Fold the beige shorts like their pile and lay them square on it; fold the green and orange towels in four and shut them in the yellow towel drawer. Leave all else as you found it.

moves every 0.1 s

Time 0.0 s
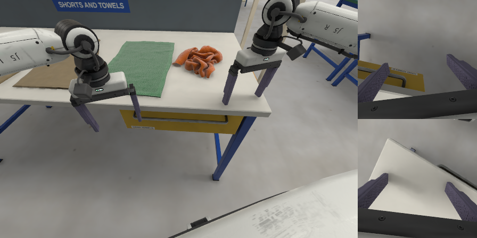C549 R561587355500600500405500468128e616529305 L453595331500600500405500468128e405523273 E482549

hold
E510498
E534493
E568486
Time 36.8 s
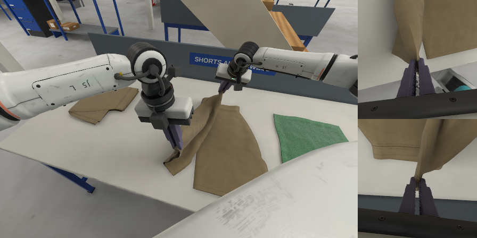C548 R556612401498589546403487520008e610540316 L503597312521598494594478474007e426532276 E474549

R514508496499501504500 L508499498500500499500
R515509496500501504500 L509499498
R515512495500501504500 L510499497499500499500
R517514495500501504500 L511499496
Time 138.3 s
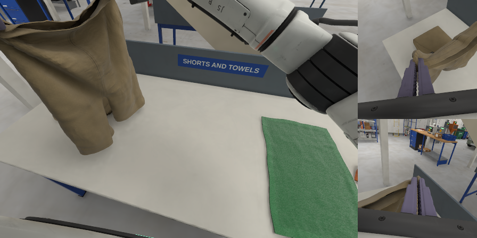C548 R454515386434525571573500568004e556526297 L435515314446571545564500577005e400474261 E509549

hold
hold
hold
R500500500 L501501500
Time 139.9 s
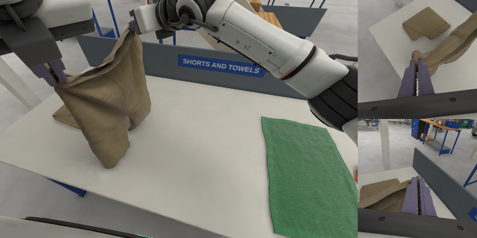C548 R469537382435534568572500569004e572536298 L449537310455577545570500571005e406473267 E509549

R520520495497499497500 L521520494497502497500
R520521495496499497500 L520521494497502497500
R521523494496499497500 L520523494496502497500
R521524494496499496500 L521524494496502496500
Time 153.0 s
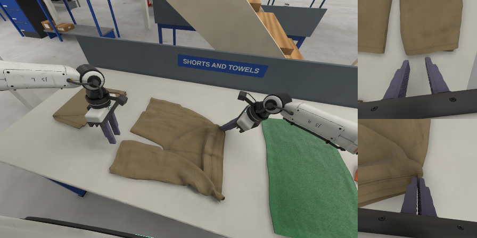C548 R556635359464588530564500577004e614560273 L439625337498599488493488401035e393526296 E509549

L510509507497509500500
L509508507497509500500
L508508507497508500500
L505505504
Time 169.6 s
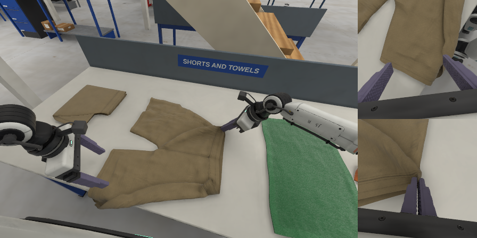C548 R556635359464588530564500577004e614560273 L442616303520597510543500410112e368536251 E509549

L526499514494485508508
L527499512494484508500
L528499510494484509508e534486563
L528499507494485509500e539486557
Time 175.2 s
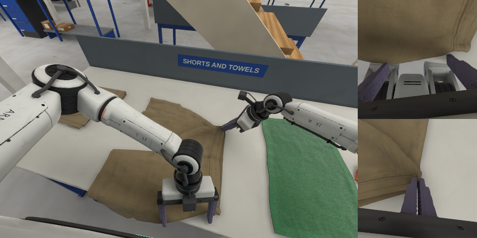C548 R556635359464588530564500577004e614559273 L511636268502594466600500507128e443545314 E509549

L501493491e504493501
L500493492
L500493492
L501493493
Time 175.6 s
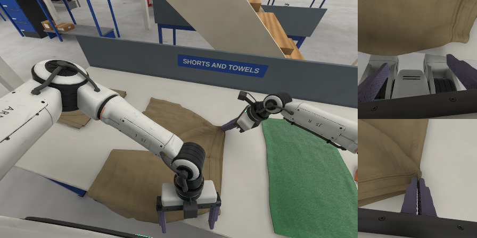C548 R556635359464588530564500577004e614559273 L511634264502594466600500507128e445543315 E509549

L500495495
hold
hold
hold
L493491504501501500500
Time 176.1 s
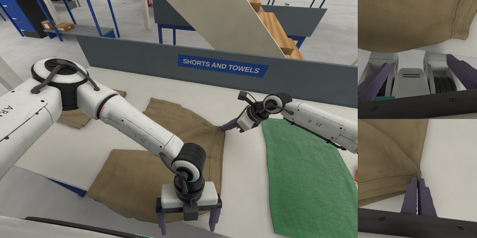C548 R556635359464588530564500577004e614559273 L511632263502594466600500507128e445542315 E509549

L486482509502502500500
L483478511503502500500
L482478511503502500500
L481478513503503500500
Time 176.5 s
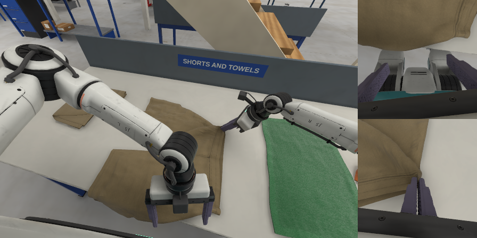C548 R556635359464588530564500577004e614559273 L504624267502595470600500504128e437535315 E509549

L480479514503503500500
L477480516503503501500
L475482518503503501492
L473483521503502500500
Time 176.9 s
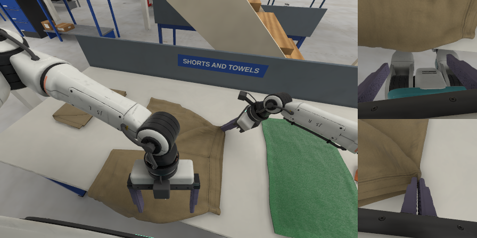C548 R556635359464588530564500577004e614559273 L494615274500597474600500500128e425528313 E509549

L472484523504502500485
L470484525505502500500
L468483528505503500478
L466483530505503500500e462488478
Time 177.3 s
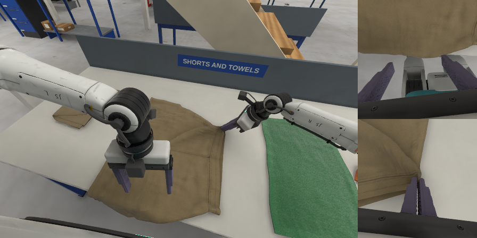C548 R556635359464588530564500577004e614559273 L481607285501598481600499497106e408522306 E509549

L465483532504502500492e465491476
L465484534505502501500e465494475
L464485535505502500493e467498473
L463485537505503500500
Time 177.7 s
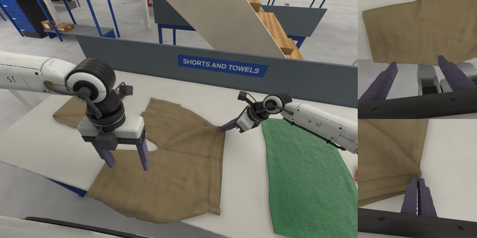C548 R556635359464588530564500577004e614559273 L466600300501599488600498493091e392520294 E509549

L463486538505503501493
L465488538505502501500
L466490538505502500494
L467491537505502500500
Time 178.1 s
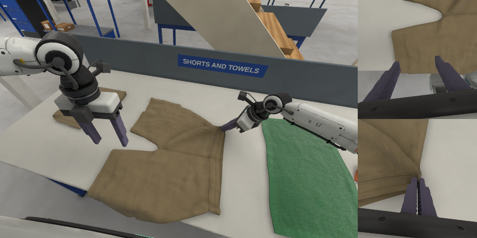C548 R556635359464588530564500577004e614559273 L450595316501600495599499489078e383522284 E509549

L468493536505502500494
L470494535505502501500
L472495533504502500496
L474496532504502500500e498497496
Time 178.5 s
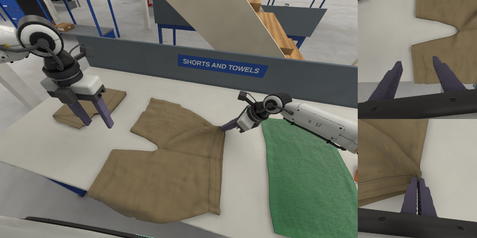C548 R556635359464588530564500577004e614559273 L436592331501600501599499486068e380523280 E509549

L476497530504502500496e499498498
L478497528504501500500
L478499526503501500496
L480499526503501500500
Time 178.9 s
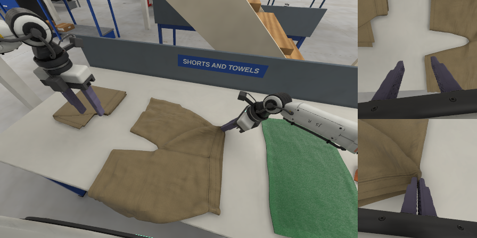C548 R556635359464588530564500577004e614559273 L426591343502600506599499484060e380523279 E509549

L482499525503501501500
L489500515
hold
L500500500
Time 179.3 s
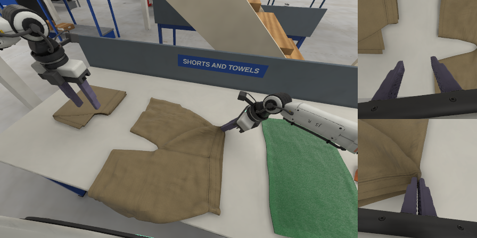C548 R556635359464588530564500577004e614559273 L421591350501600508599500483060e380523281 E509549

hold
L501500502501500500497
L507502510502500499500
L514505519504500499495
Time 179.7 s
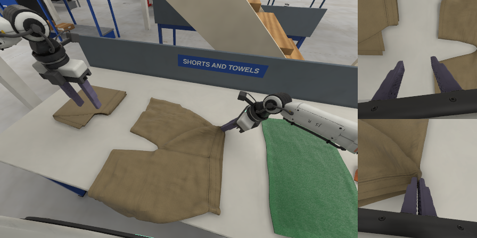C548 R556635359464588530564500577004e614559273 L422591352502600510599500483060e381523282 E509549

L517507525505499499500
L519508528506499499500
L520510530507499499497e515499517
L522512532508499499493e517499518
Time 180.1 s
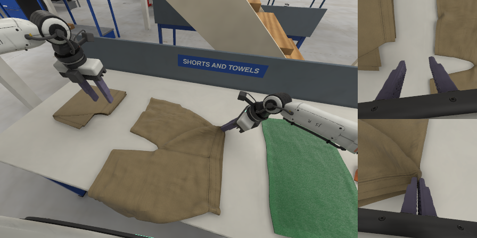C548 R556635359464588530564500577004e614559273 L430595364503598518599500484052e387523289 E509549

L524514535509499499500
L526517537509499499495
L527520538509499498500
L528522539510499498496
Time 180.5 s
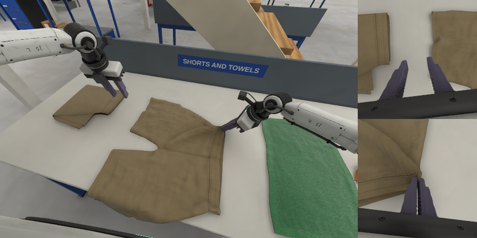C548 R556635359464588530564500577004e614559273 L441602379504595530599500486043e396525298 E509549

L527523539511499498500
L527524538511499498497
L525524536510499499500
L524524533510499499500
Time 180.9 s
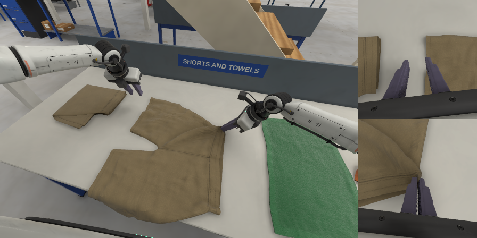C548 R556635359464588530564500577004e614559273 L453612396505590543599500487036e408532307 E509549

L521524529509499499500
L518524526508500499500
L516523522507500499500
L515523519506500499500
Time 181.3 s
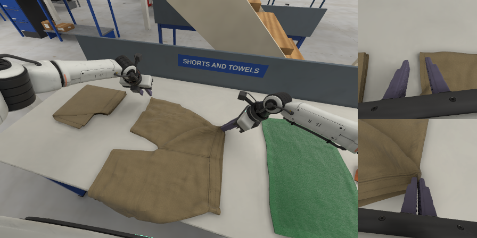C548 R556635359464588530564500577004e614559273 L461623407506585553599500488036e420541311 E509549

L513521517506500499500
L511518515505500499500
L506511509
hold
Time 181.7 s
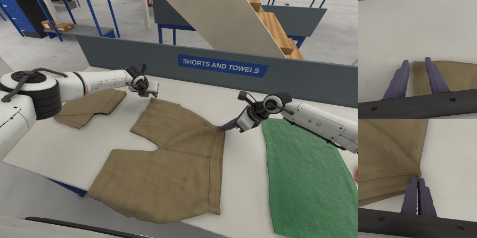C548 R556635359464588530564500577004e614559273 L466630413507581558599500488036e428548312 E509549

hold
hold
L502506501
L505513501
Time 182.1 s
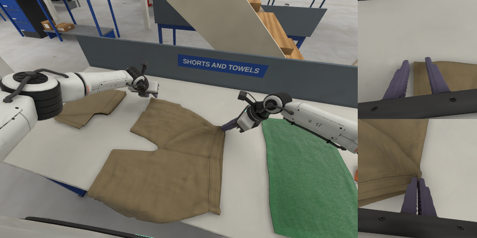C548 R556635359464588530564500577004e614559273 L466631414507581558599500488036e429548312 E509549

L506516500
L504514500
L503508500
L501503500
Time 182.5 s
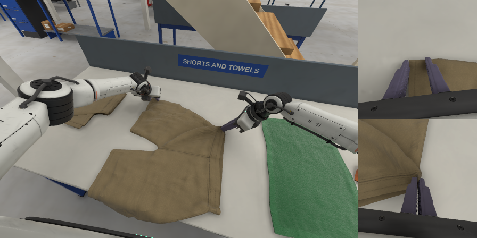C548 R556635359464588530564500577004e614559273 L468637413507581558599500488036e433552312 E509549

hold
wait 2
L500501500
L500502500
hold
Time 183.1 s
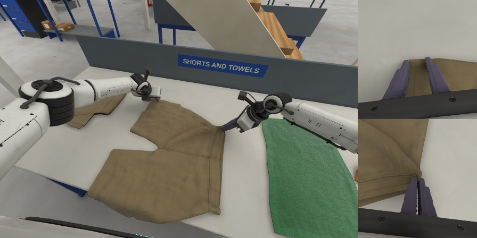C548 R556635359464588530564500577004e614559273 L468637414507581558599500488036e433553312 E509549

L500501500
L500502500
hold
L500502500
L500503500500500500491
hold
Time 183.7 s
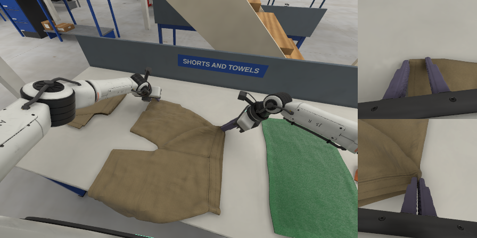C548 R556635359464588530564500577004e614559274 L468637414507581558599500488036e433553312 E509549

L500503499
hold
L500503499500500500490
hold
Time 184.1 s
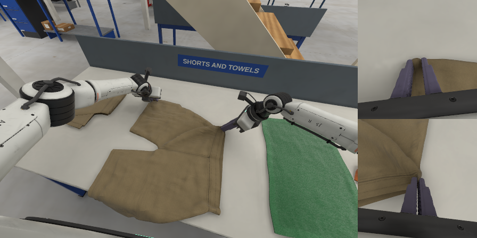C548 R556635359464588530564500577004e614559274 L468637414507580559599500488020e433553312 E509549

L499504499
hold
L499504499499500500494
hold
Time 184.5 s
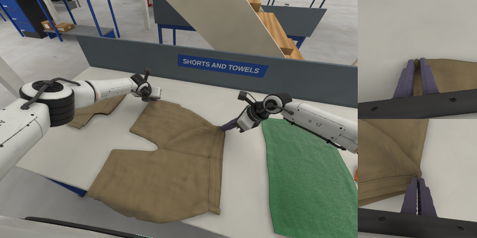C548 R556635359464588530564500577004e614559274 L468637414507580559599500488014e433553312 E509549

L500504499
hold
L500504499499500500494
hold
hold
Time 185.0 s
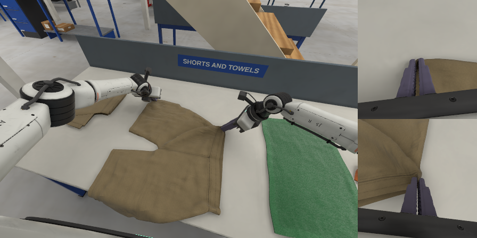C548 R556635359464588530564500577004e614559274 L468637414507581559599500488007e433553312 E509549

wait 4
L500503499
hold
L500504499500500500495
hold
hold
hold
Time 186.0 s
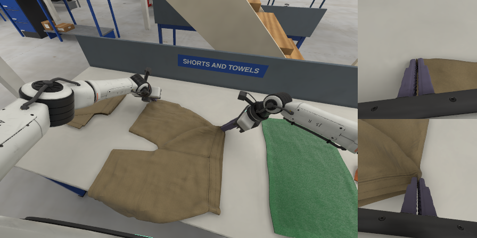C548 R556635359464588530564500577004e614559274 L468637414508580559599500488003e433553312 E509549

hold
hold
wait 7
R500497500 L498498499
R500493500 L497492499498500501500
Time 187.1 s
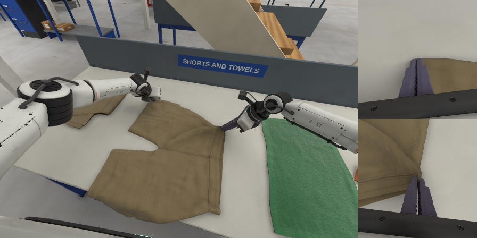C548 R556634358464588530564500577004e615559273 L467637413507581559599500488003e432552312 E509549

R500491500 L497486499
R500490499 L497482499
R500490498 L496481499
R499489498 L496480499
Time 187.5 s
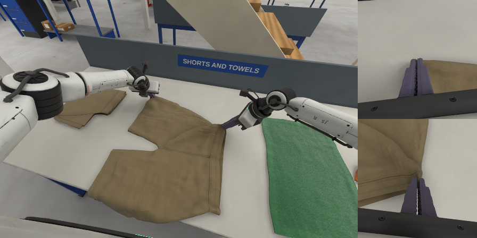C548 R556630358464588530564500577004e616557273 L466629413507581558599500488003e429548312 E509549

R499489498 L495479497498500500500
R499489497500499500500 L495477496497501500500
R499489496 L495475494497501500500
R498489495500498500500 L495475491497501501500
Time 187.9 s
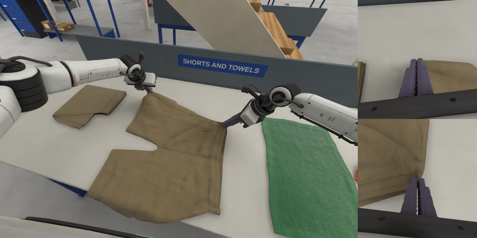C548 R555625356464588530563500577004e617555272 L464619411507583555599500487003e423542312 E509549

R498489494 L495476490497502501500
R498490493500498500500 L495478489497502500500
R498492492 L496480488497501500500
R497493492 L496481488498501500500
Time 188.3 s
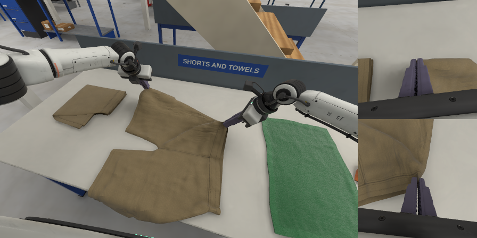C548 R554621353463588529562500579004e619553271 L462609406508585551599500485003e417535310 E509549

R498495493500499500500 L497483489498501501500
R498495494 L497485490498501501500
R498496494500499500500 L497487491498501500500
R498497495500499500500 L497489491498501500500
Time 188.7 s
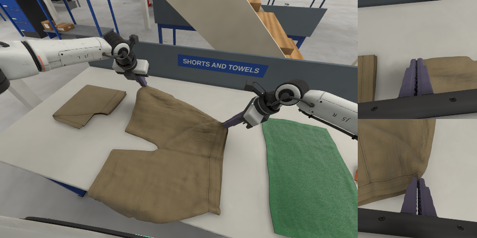C548 R553619351463588529561500579004e621553270 L461604402508587549599500483003e412531308 E509549

R498498497 L498493495
L500498498
hold
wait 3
R500501500
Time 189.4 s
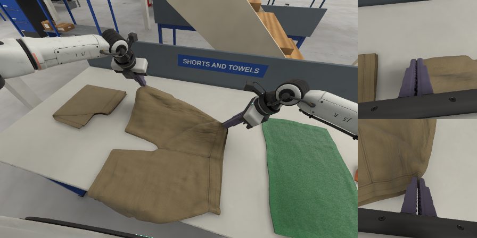C548 R553618350463588529560500580004e621552269 L460602400508587548599500483003e411530308 E509549

hold
hold
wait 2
B497500500
B488500501
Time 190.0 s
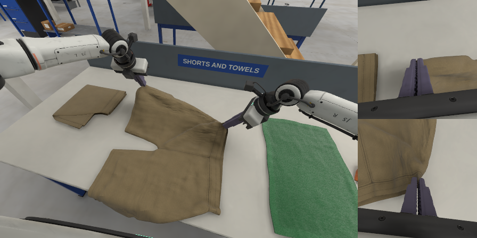C549 R553619350462588528560500580004e621552269 L460602400508587548599500483003e411530308 E509549

B475500502
R500498498 B461500504
B450500505
B443500505
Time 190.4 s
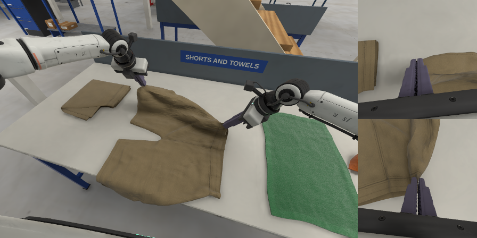C549 R553619350462588528560500580004e621552269 L460602400508587548599500483003e411530308 E509549

B440500505
B439499506
B442499506
B448500505
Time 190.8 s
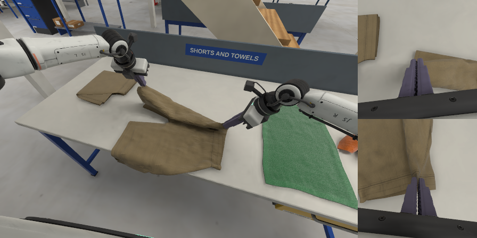C548 R553618350463588529560500580004e621553270 L460602400508587548599500483003e411530308 E509549

B458500504
B470500503
B483500502
hold
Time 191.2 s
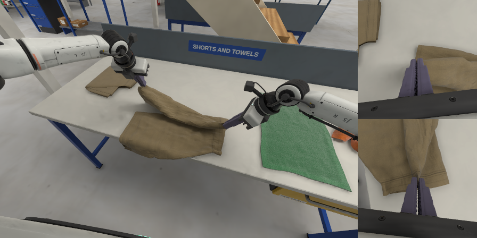C548 R553618350463588529560499580004e621553270 L460602401508587549599500483003e411530308 E509549

hold
hold
hold
hold
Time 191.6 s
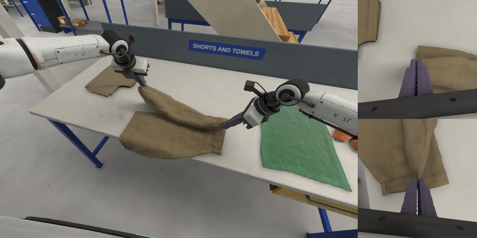C549 R553618350462588529560500580004e621552269 L460602400508587548599500483003e411530308 E509549

hold
hold
hold
hold
Le499506500
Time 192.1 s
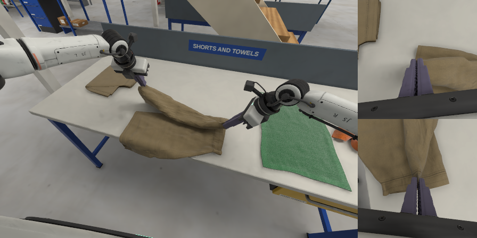C548 R553618350463588529560500580004e621552269 L460602400508587548599500483003e411530308 E509549

Le497514500
Re500499500 Le497520499
L500500500e498523498
Le500522499
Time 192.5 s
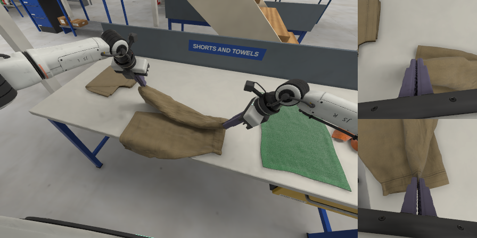C548 R553619350463588529560500580004e621552269 L460602400508587548599500483003e410538307 E509549

Le501523498
Le502521498
Le504522498
Le505522498
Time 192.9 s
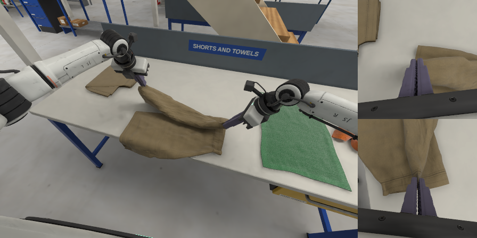C548 R553618350463588529560500580004e621552269 L460602400508587548599500483003e411548307 E509549

Le507522498
Le508521498
Le510521498
Le511521497
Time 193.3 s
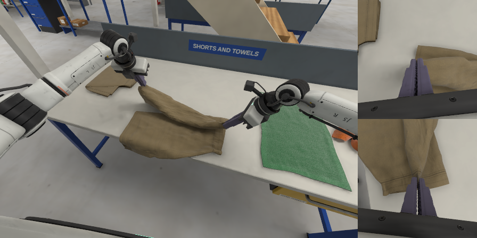C548 R553618350463588529560500580004e621552269 L460602400508587548598500483003e415557306 E509549

Le513521497
Le514520497
L500499499e513517497
R499500499 L497497493501500500500e501513494
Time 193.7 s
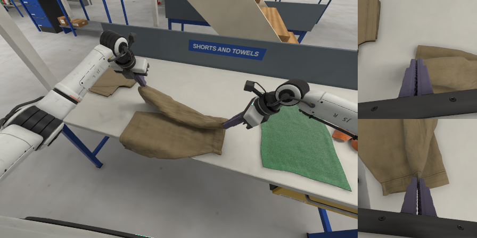C548 R553619350463588529560500580004e621552269 L460602400508587548598500483003e420565304 E509549

R497500499500501500500 L494495487502500500500
R497500498 L493495484503501500500
R497501498501501501500 L493496484
R498501498501502501500 L493496483502501499500
